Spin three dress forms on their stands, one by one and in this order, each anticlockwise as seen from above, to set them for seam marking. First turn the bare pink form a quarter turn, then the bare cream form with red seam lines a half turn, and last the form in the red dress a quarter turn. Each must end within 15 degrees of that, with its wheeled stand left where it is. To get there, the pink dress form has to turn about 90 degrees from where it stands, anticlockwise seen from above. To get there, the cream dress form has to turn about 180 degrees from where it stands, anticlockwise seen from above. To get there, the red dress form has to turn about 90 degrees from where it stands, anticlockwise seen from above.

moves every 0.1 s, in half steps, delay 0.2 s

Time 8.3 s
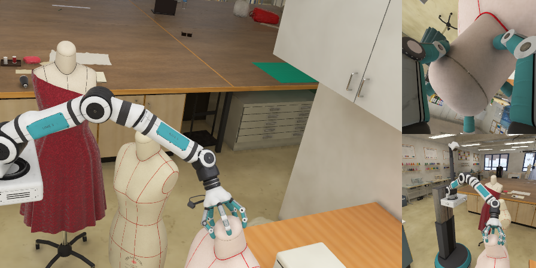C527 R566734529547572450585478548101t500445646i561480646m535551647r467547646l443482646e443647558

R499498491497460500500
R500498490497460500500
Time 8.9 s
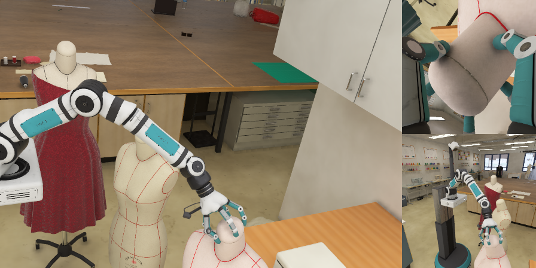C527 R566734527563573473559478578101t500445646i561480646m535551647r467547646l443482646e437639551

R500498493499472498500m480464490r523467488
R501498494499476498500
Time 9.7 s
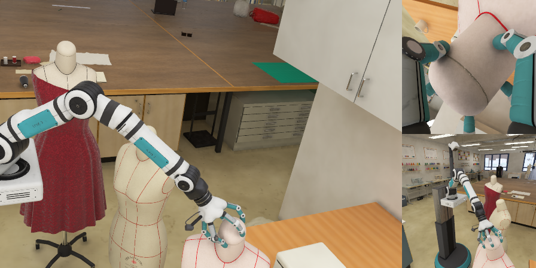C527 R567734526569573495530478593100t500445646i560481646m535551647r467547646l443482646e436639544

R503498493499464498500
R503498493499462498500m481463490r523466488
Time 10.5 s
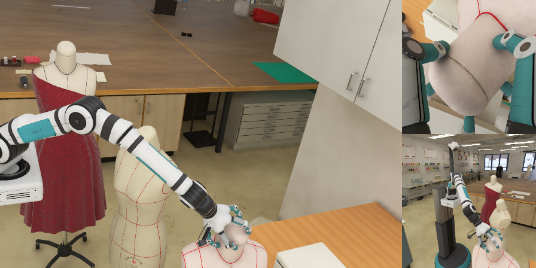C527 R570734525563573528484478596100t500445646i560480646m536551647r467547646l443482646e440647535

R502498496500472497500
R500498497500478497500
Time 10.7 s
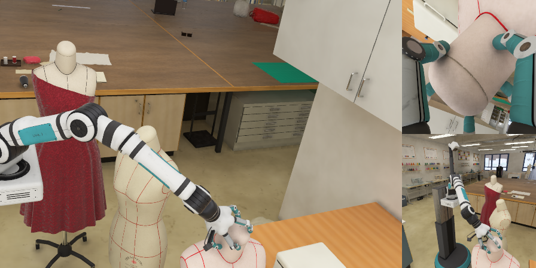C527 R570734525558573537469478592100t500445646i560480646m535551647r467547646l443482646e442653532

R499498498500484497500
Rm482463490r522466488
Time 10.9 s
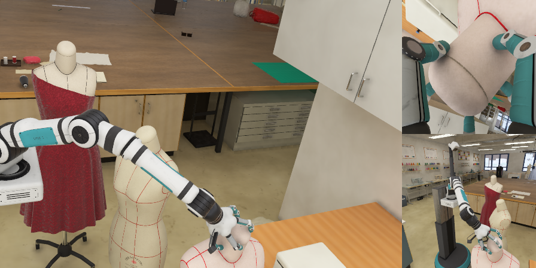C527 R571734525555573541461478590100t500445646i560480646m536551647r467547646l443482646e444657530

R496498498
hold
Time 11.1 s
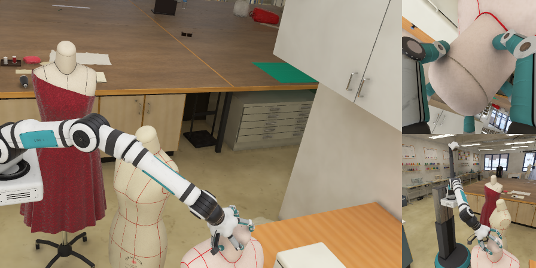C527 R571734525553573543459478588100t500445646i560480646m536551647r467547646l443482646e445659530

hold
R496498498500500497500t500515497i478507498m489479497r513480496l522507497
R496498498500502497500t500501500i498501500m499498500r501498500l502501500
R496498498500502497500t500499500i501500500m500501500r500501500l499500500
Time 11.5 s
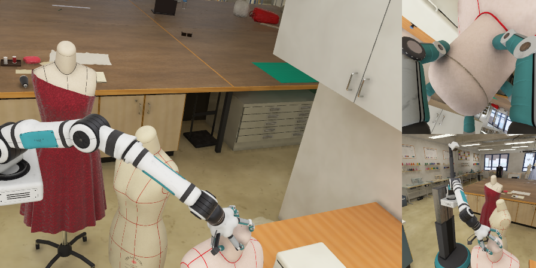C527 R571734525554573543459478588101t500445646i560480646m536551647r467547646l443482646e445659530

R493498497500504497500
R493490497t500499500i501500500m500499500r500499500l500499500
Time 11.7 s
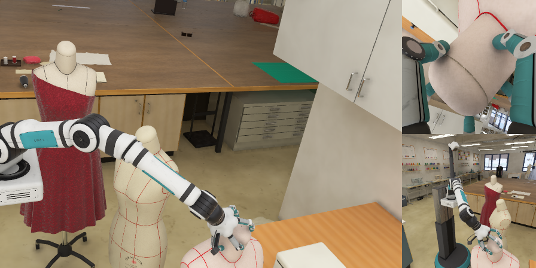C527 R571734525554572543460478589103t500444646i561480646m537552647r466548647l442482646e444658530

R490482497m501499500r500499500l500499500
R485470496500502500500t500496500i504499500m503502500r498502500l497498500
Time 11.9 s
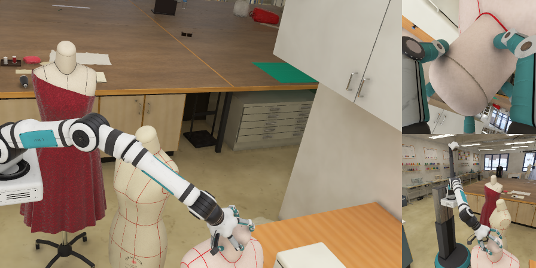C527 R571734524555572542461478589106t500444646i562480646m536554647r465550647l441482646e444657530

R479458498501504502500t500490500i507498500m505506500r495505500l494498500
R469444505502510503500t500487500i510497500m506508500r494508500l491497500
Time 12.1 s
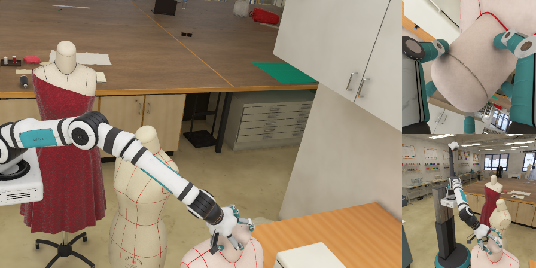C527 R570732524556572542461478589105t500443646i562480646m537553647r465549647l441481646e443654530

R461438511503516505500t500487500i511496500m507509500r493509500l490497500
R451430525505522504500t500488500i511496500m507509500r493509500l489496500
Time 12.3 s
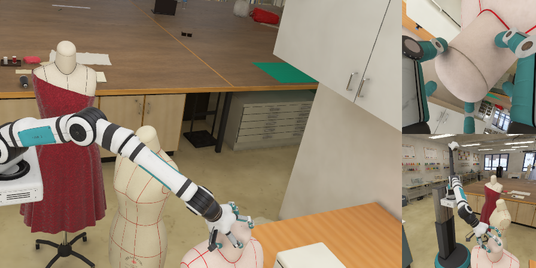C527 R568727523556572541463478590116t500436646i567478647m540557647r462552647l437480646e440649531

R442428539506526505500t500488500i511497500m507509500r493509500l489496500
R435428554505528507500t500490500i510497500m507509500r493509500l489496500
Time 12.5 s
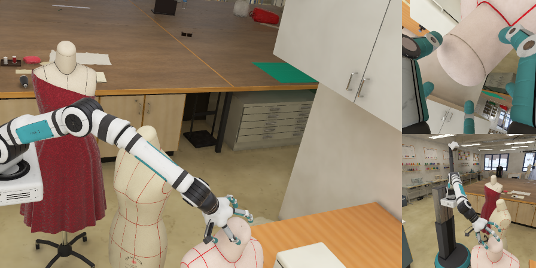C527 R564720525558572538470476592131t500428647i574476647m544562647r458558647l431478647e434640534

R433436565506530508500t500492501r493509500l489497500
R432444573507530507500t500494501r495507500
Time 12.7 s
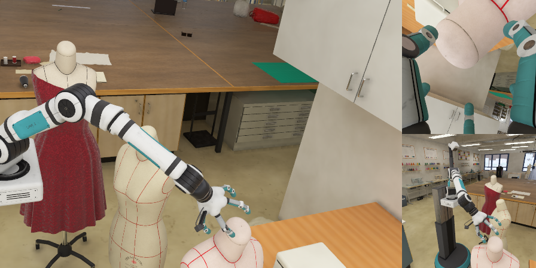C527 R559715528560572535477474594142t500422647i579474647m548567647r455562647l425476647e430635536

R434450579507530507500t500494500r497504500
R433456582507530507500
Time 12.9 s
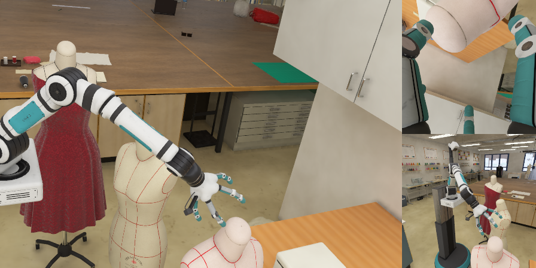C527 R552708534561573529489471595156t500416647i585472646m552572647r450569647l418473647e422626541

R433462585509530506500
R436468585508530504500
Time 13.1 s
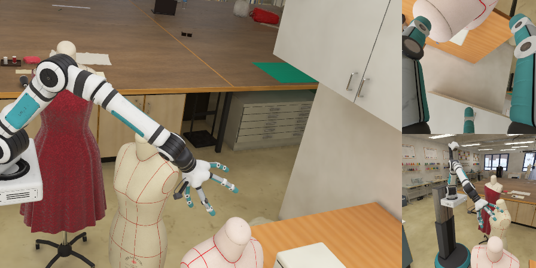C527 R544701545563574523503468595158t500411647i586472647m553573647r447573647l414472647e409616549

R441472582508528504500
R446478578508526504500
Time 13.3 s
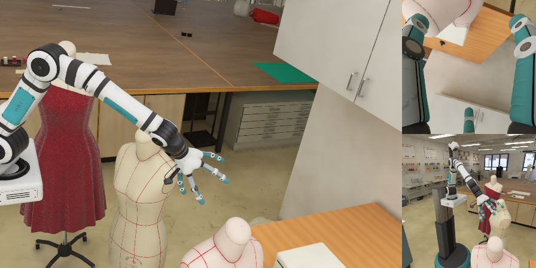C527 R537698554565574518514465592158t500410647i586472647m553573647r447573647l414472647e401612553

R451482572508526504500
R452484571508524504500
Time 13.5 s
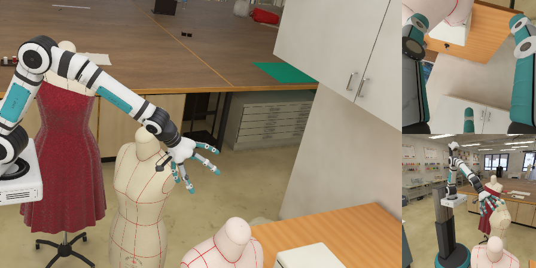C527 R531695562565574513524463590158t500410647i586472647m553573647r447573647l414472647e394610556

R452486571508524504500
R452488571508524504500
